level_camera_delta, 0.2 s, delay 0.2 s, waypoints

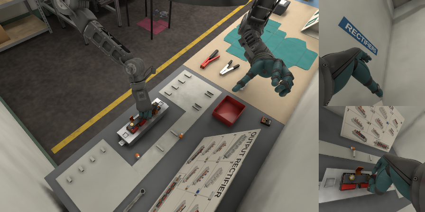R -42 736 482, -1 100 -1, 31 -1 -95, 7, tips 16 31 107, 18 62 108, 7 43 74, -10 40 66. L 251 360 324, -66 15 -73, -41 75 53, 96, tips 15 12 123, 21 -106 124, 4 -106 125, -13 -107 122. Base. Camera 805, 2 81 58, 100 -3 0

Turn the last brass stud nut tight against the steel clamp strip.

R512500520500500499499t502501499i500500500m500500500r500500500 L500500500500500500500i500500500m500500500 B500500500
